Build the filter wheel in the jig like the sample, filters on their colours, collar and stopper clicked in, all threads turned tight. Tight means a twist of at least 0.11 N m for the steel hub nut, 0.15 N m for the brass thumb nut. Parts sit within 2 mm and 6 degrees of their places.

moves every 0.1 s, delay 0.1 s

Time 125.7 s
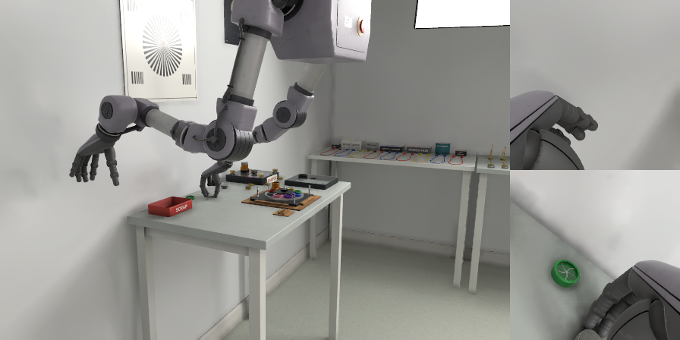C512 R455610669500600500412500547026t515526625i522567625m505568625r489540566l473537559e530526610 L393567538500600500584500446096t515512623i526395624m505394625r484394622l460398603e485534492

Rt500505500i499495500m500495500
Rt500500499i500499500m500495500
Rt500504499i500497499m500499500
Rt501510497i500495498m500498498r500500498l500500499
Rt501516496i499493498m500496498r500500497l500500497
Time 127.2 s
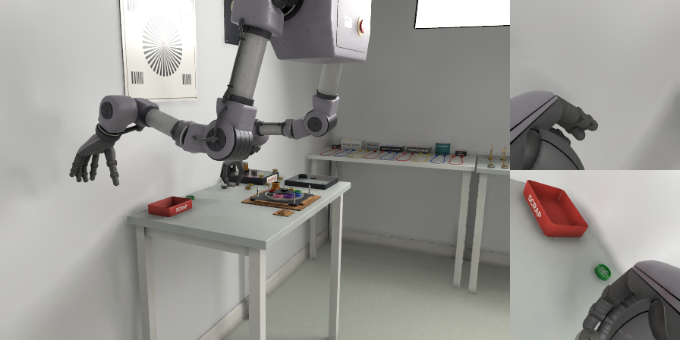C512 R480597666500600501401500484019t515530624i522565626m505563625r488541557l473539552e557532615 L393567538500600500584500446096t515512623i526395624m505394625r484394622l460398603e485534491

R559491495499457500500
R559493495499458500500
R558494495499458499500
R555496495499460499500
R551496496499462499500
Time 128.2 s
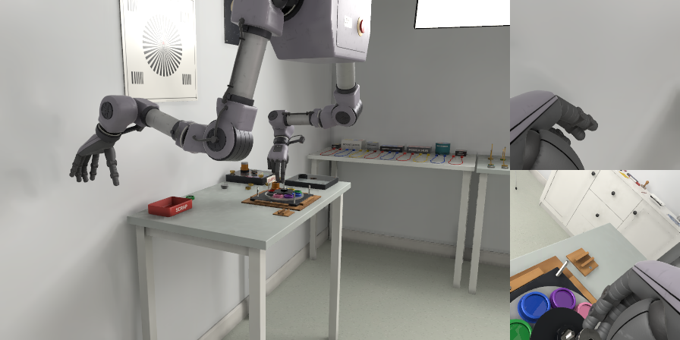C512 R527593661500600500476500403019t515530624i522565626m505563625r488542556l472539551e582524630 L393567538500600500584500446096t515512623i526395624m505394625r484394622l460398603e485534492

hold
R500500500
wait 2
R503501496
R506502492
R506503492
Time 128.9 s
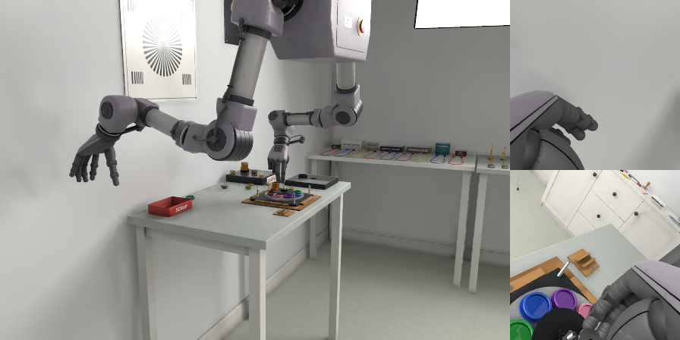C512 R527593660500600500477500403019t515530624i522565626m505563625r488542556l472539551e583524630 L393567538500600500584500446096t515512623i526395624m505394625r484394622l460398603e485534492

R504504494
R502505497
R501505499
R500505500
R499505500t503514496i499490497m500494497r500501499l500501499
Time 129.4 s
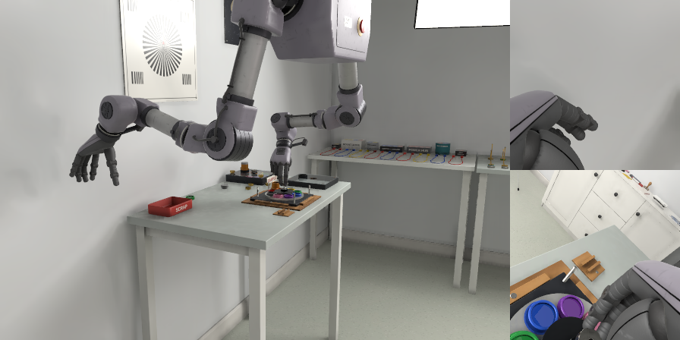C512 R529595658500600500477500403019t515530624i522565626m505563625r488542556l472539551e585525628 L393567538500600500584500446096t515512623i526395624m505394625r484394622l460398603e485534492

R499505500
R500504500
hold
hold
R501501500500523500500
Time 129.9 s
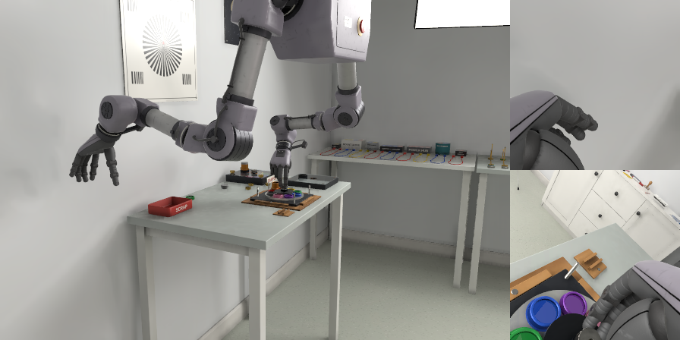C512 R529597658499600500477500403019t516530624i522564626m505563624r488543555l472540551e584525627 L393567538500600500584500446096t515512623i526395624m505394625r484394622l460398603e485534492

R501501500500545500500
R502500499500555500500
R501501499500556500500
R501501499500556501500
R501501499500557501500
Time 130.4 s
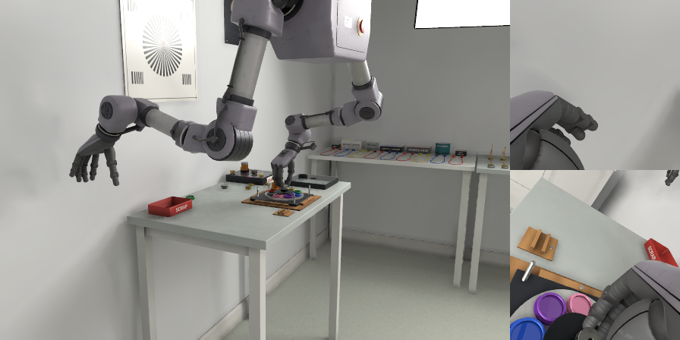C512 R529598658501600501419501442019t515530624i522564626m505563624r488543555l472540551e603519626 L393567538500600500584500446096t515512623i526395624m505394625r484394622l460398603e485534491

R501501498500555501500
R500501498500553501500
R500501498501553501500
R500501498501553501500
R499501498501554500500t501514496m500496499
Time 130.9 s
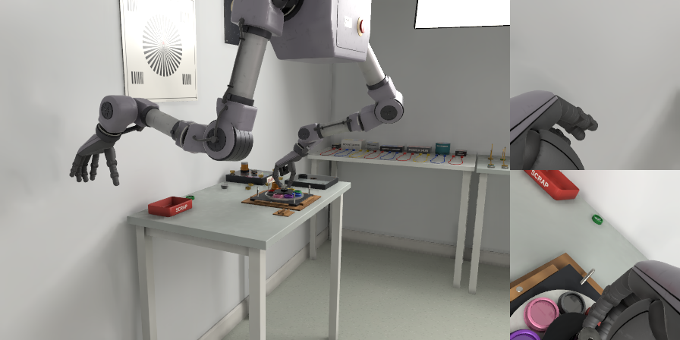C512 R529598658500600499407501536019t515530624i522565626m505563624r488543555l472540551e612521604 L393567538500600500584500446096t515512623i526395624m505394625r484394622l460398603e485534492

R499501499500556500500
R499501499501557500500
R499501499501556499500
R498500499500557499500
R499500500500557500500
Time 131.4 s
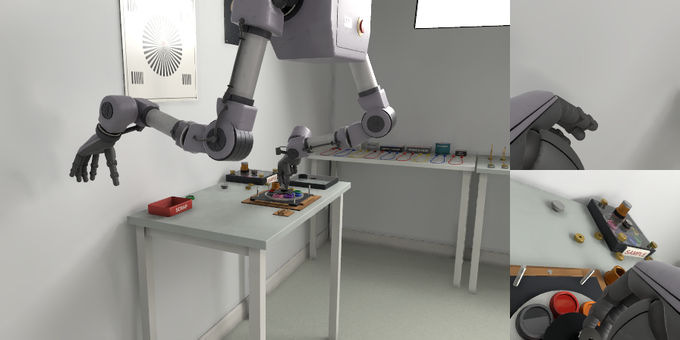C512 R529598657499600499479500598019t514530624i522564626m505563625r488543555l472540551e596531582 L393567537500600500584500446096t515512623i526395624m505394625r484394622l460398603e485534492

R499501500500556499500
R499501500500556499500
R499500500500556499500
R499500500500555499500
R499500500499538499500t504514496
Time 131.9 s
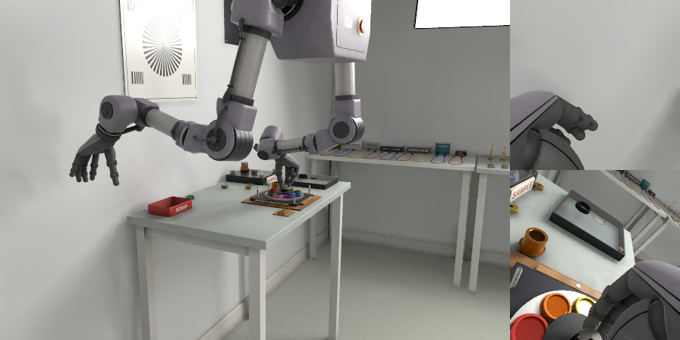C512 R529598657498600501573501568019t514530624i522564626m505563625r488543555l472540551e571537585 L393567537500600500584500446096t515512623i526395624m505394625r484394622l460398603e485534492

R499500500499516499500
hold
hold
R500501501500498500500t503512497i499491497m500496499
R500501502500496500500t501505499i500496499m500498500
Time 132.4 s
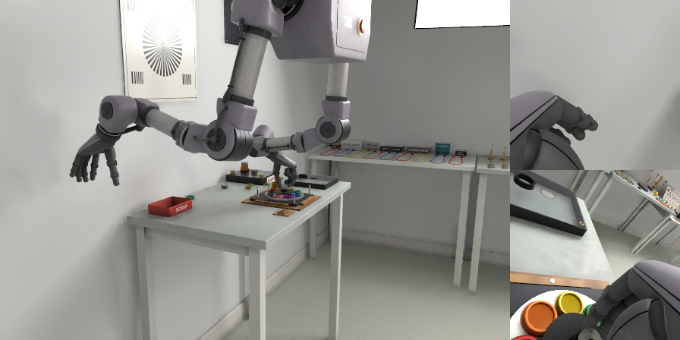C512 R529598657499600500591500540019t515530624i522564626m505563625r488543555l472540551e564537591 L393567538500600500584500446096t515512623i526395624m505394625r484394622l460398603e485534492

R500500502500492500500t500499500i500501500m500501500
R500500502500485500500
R499499501500468500500i500501500m500501500
R499499500500451500500t500500499i500501500m500501500
R500499499500442500500t500499500i500503500m500502500
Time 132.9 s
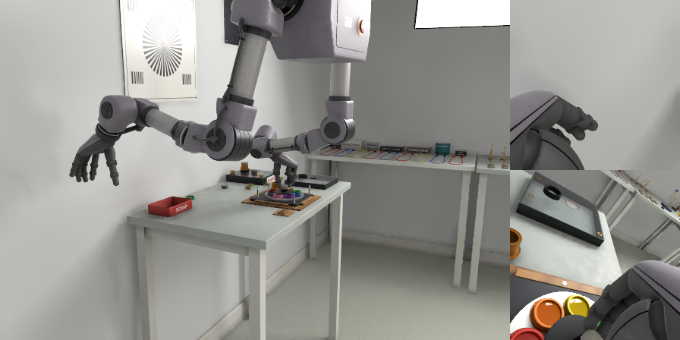C512 R529598658499600500578501563023t515527625i522565626m505565625r488543555l472540551e568537587 L393567538500600500584500446096t515512623i526395624m505394625r484394622l460398603e485534492

R501499499501441501500t500497500i500504500m500503499
R501499499501441501500t500497500
R500499499501441501500m500501500
R500499499500441501500t500499500r500498504l500498503
R501500499500440501500t500501500r500499505l500499504
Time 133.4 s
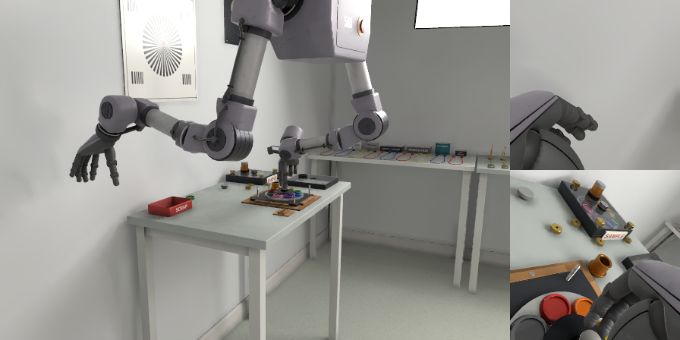C512 R528597657500600500472500596030t515524624i522569626m505568625r488543555l472540551e599530584 L393567537500600500584500446096t515512623i526395624m505394625r484394622l460398603e485534492

R501500499500442501500i500499500r500499505l500499504
R500499500500444501500r500499506l500499505
R500499500499445501500l500499504
R501499500499446500500r500499504l500499504
R501499500499445500500
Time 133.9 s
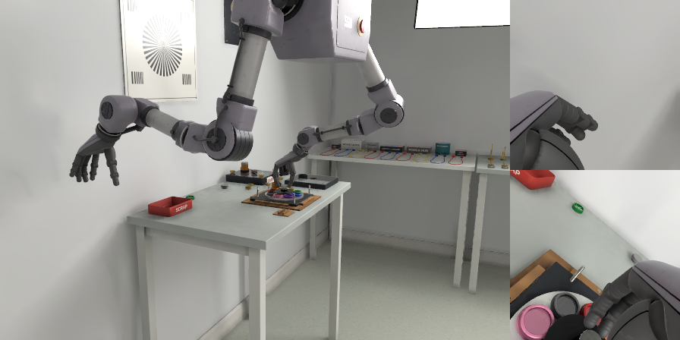C512 R529598657500600500406500535028t515525624i522569626m505568625r489541564l473538557e612521603 L393567538500600500584500446096t515512623i526395624m505394625r484394622l460398603e485534492

R500499500499445500500
R500499500499442500500
R500498500498441500500
R500499500498441500500
R500500500498440500500
